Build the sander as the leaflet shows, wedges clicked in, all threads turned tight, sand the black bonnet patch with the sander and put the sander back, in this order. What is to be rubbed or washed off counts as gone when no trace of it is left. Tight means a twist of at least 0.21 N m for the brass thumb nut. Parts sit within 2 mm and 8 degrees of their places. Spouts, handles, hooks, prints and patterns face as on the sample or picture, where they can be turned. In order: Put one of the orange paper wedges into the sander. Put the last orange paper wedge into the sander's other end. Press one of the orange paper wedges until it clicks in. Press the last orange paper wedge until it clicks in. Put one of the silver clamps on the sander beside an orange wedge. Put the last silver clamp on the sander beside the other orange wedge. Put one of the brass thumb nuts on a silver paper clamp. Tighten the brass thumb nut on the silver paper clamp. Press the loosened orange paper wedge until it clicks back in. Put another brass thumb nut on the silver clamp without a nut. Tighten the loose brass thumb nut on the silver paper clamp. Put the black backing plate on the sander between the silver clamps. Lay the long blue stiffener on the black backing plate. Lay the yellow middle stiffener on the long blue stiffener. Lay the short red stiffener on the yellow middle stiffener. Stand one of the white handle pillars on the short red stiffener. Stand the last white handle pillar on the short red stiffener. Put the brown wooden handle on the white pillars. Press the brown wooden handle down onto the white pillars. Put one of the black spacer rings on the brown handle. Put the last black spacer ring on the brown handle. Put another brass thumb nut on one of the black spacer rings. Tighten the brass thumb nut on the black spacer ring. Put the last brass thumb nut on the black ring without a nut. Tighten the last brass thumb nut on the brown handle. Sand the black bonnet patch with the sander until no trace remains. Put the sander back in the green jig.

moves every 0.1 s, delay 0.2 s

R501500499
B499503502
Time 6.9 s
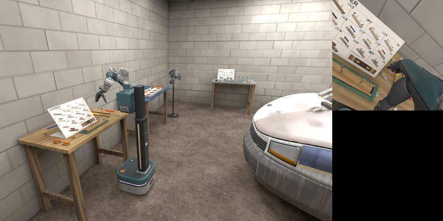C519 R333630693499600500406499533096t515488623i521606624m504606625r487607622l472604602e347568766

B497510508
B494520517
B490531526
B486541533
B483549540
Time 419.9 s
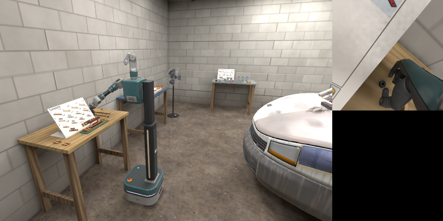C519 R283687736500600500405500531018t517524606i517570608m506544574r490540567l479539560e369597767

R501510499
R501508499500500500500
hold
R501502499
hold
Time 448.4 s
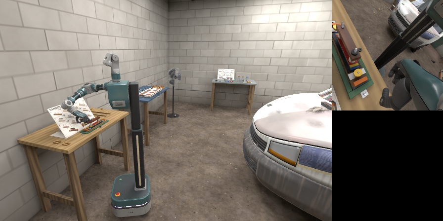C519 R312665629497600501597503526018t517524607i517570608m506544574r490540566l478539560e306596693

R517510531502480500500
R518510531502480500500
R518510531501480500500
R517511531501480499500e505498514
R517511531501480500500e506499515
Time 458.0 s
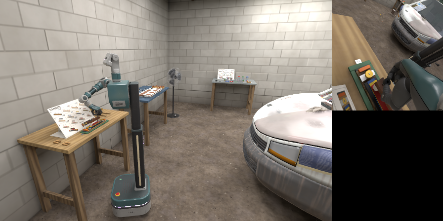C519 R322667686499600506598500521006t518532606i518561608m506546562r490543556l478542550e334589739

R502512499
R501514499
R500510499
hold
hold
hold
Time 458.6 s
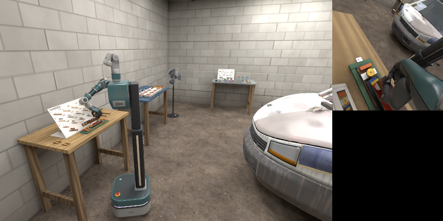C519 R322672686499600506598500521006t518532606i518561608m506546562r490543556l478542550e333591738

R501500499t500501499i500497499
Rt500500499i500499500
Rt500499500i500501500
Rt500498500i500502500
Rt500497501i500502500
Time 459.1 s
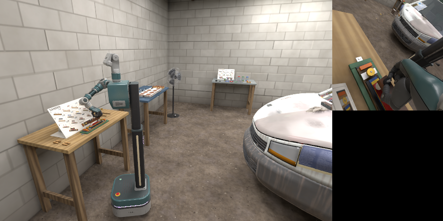C519 R323672686499600506598500521007t518532606i518561608m506546562r490543556l478542550e333592738

Rt500497501i500503500
Rt499493501i499507500m500499504r500498504l500499503
Rt499493501m500499506r500499503
Rt499494500m500500506r500498507l501498506
Rm500500506r500499504l501499503
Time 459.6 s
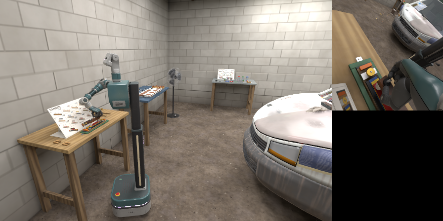C519 R323672686499600506598500521013t518527607i518566608m506545563r490543557l478541551e333592738

Rt499498500i500499500m500499505r500500504
Ri500499500m500499504r500500502l500500502
R501494499r500500502
R501484499t500501500r500500502
R501473499t501502500m500500501r500500502l500500502
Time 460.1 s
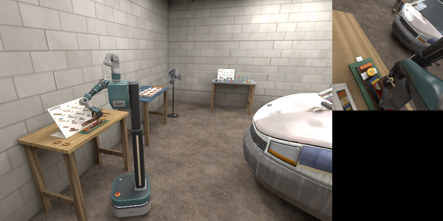C519 R322672686499600506598500521019t517522606i517569608m506544573r490541564l478540556e333592738

R502464499t501503500r500499501e507485507
R502464500l501500501e507485507
R501470500t500501500e506487504
R501482499500500500500
R501491499
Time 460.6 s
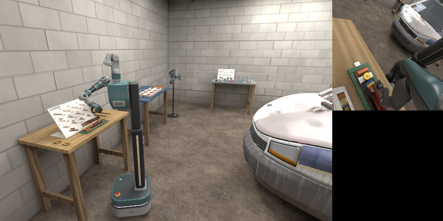C519 R323659686499600505598500521017t517524606i517569608m506544574r490540566l478539559e336586740

hold
hold
hold
B502498497
B509491487
B518481473
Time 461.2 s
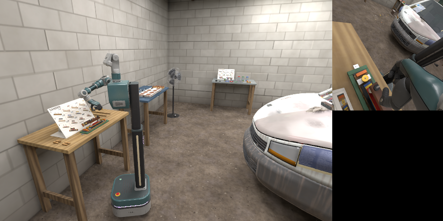C519 R323654686499600505598500521017t517525606i517569608m506544574r490540566l479539559e337584741

B528470459
B536462447
B542455438
R500500499 B545451432
B546449431
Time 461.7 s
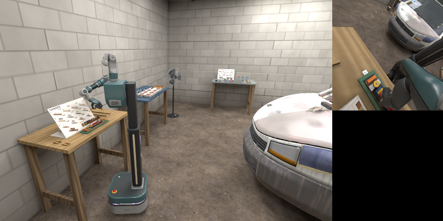C519 R318654703499600506599500511017t517525606i517569608m506544574r490540566l479539559e337585757

B544451433
B541455438
B535461445
B529469456
B520479470
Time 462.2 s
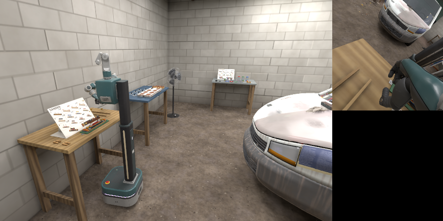C519 R312655746501600505599500488017t517525606i517569608m506544574r490540566l479539559e343584793

B510490485
hold
hold
hold
hold
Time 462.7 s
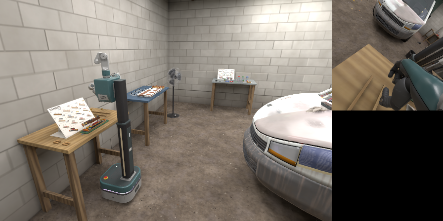C519 R313654763501600505598500478017t517525606i517569608m506544574r490540566l479539559e348584807

hold
hold
hold
hold
Ri500501501
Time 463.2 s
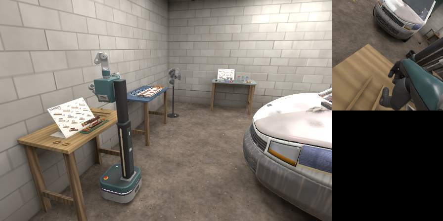C519 R313654762501600505598500479017t517525606i517569608m506544574r490540566l479539559e349584807

Rt500497506i499506508m499500507
Rt501486515i501518516m499507526
Rt500474517i501529515m499533545
Rt499471509i505524507m501555540
Rt499479501i503511500m502549521
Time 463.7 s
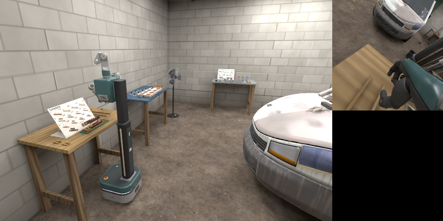C519 R313654762501600505598500479035t518515618i517584622m505546594r490540566l479539559e349584807

Rt498490499i504505499m500528505
Rt498495499i503504499m500514500
hold
hold
R496503508500503500500t500509501i500492501m500496499
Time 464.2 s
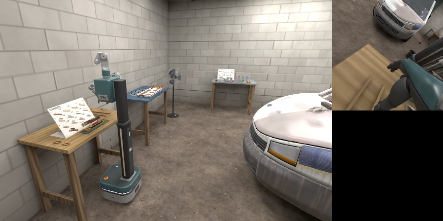C519 R313654762501600505598500479096t515489623i523605624m506604626r490540566l479539559e349584807

R491507517500507500500t500515501i500486501m500489499
R485512529500511501500t500516501i500486501m500488500
R482514536500513501500t500514500i500488500m500487500
R479516542500515501500t500514500i500488500m500487500
R478516543499516501500t500514500i500489500m500488500
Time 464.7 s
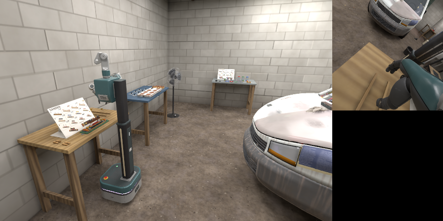C519 R309658771501600505595501468073t515504624i524590626m506594625r490540566l479539559e350585807

R477517543498517502500t500511500i500488500m500488500
R477517543498516502500t500503500i500495500m500488500e491504498
R477517544498516501500t500501500i500495500m500495500
R477517543499516501500t500502500m500496500
R480521537499515501500i500497500m500499500
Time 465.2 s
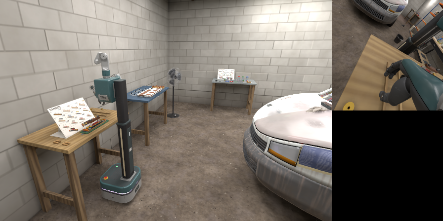C519 R298667793501600501583500444040t515519624i524575626m506574625r490540566l479539559e350589807

R485525530500514501500t500501500i500499500m500498500
R492525517501510501500t500501500i500498500
R497520506501505501500i501500500
R500511499i500501500
R500504499i500501500
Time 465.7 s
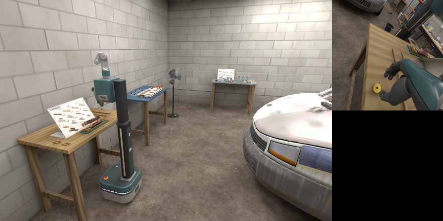C519 R290678808500600500568500426035t515521624i524571626m506572625r490540566l479539559e340595804

hold
hold
R501499498500501500500
hold
hold
R501506500
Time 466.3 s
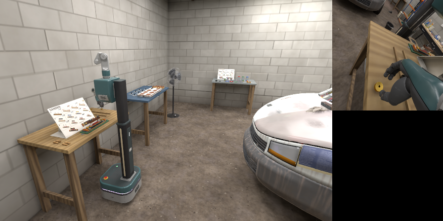C519 R289680809500600500567500426035t515522624i524572626m506572625r490540566l479539559e339597803

R500513501
R500516500
R500514499
R501511499e492505496
R502509499
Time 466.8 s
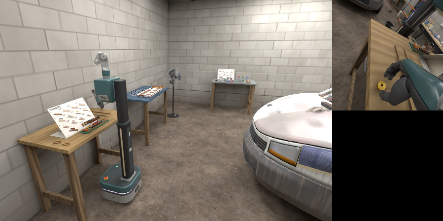C519 R289684809500600500567500426035t515522624i524572626m506572625r490540566l479539559e338599802

R501505498501500500500
hold
hold
hold
hold
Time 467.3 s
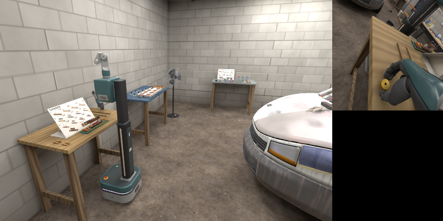C519 R289688809500600500567500426035t515522624i524572626m506572625r490540566l479539559e336601801

hold
R501498498
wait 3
Rt500502500i500496500m500498500
Rt500505500i500494500m500496500
Ri500494500m500496500
Rt500504500i500494500m500496500
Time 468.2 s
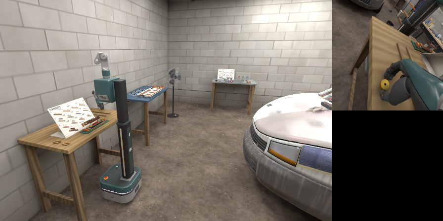C519 R289688809500600500567500426034t515522624i524571626m506572625r490540566l479539559e336600801

Rt500504500i500494500m500496500
Rt500499500i500499500m500496500
Rm500496500
Rm500496500
Rm500495500
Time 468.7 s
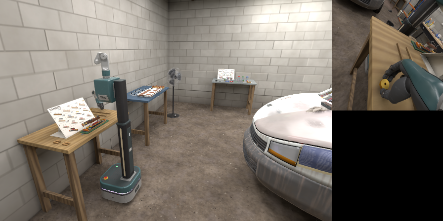C519 R289688809500600500567500426023t515526625i524564626m506565625r490540566l479539559e336600801

Rm500495500
Rm500498500
Rt500506499i499496499m500500499
Rt501509499i499495499m500499499r500500497l500500498
hold
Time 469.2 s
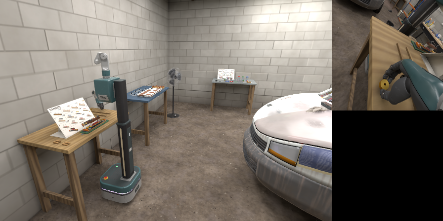C519 R289688809500600500567500426023t515524624i524564626m506560626r490540566l479539559e336600801

Rm500497499r500500497l500500497
Rt501509498i500495498m500496498r500500497
Ri499494498m500495498r500500497l501501498
Rt501511497i499493498m500494498r500500497l501501498
Rt501512497r500500497l500501498
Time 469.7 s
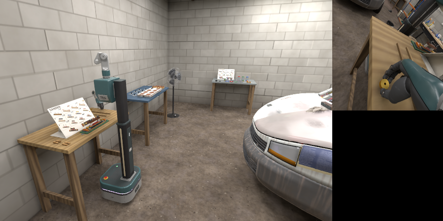C519 R289688809500600500567500426020t515527625i524563626m506560625r490540562l479539556e336600801

Ri499493498l500500498
R501493499i499492498r500501498l500500498
R501483499500499500500t501513497l500501498
R500469495500498500500r500501499
R499458489500497500500m499494498r499501499l500501499
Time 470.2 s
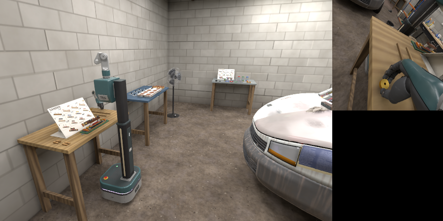C519 R289687809500600500567500426019t515527624i524563625m506560625r490540558l479540553e336600802

R496456478500496500500t502515496m499493497e507480505
R492463465500495500500i499491498r500501499e501482502
R490471455500495500500r500501499e497487500
R488474451500495500500i498491497r500502499e493491498
R488475450500496499500e489492496
